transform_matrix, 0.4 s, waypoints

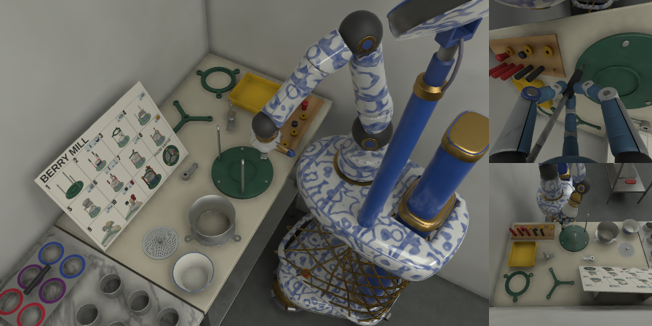R 322 142 103, 25 -36 -90, 44 87 -22, 13, tips 0 -15 147, 10 7 145, -13 8 147. Base. Camera -193 838 1222, 38 -44 -82, -75 -66 1
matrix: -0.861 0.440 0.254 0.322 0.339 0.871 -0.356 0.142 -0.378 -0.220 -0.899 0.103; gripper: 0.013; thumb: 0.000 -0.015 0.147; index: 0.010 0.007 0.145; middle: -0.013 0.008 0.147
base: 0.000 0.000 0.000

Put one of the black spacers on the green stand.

matrix: -0.838 0.453 0.305 0.323 0.312 0.855 -0.414 0.143 -0.448 -0.251 -0.858 0.068; gripper: 0.000; thumb: 0.000 -0.009 0.144; index: 0.006 0.002 0.142; middle: -0.008 0.005 0.144
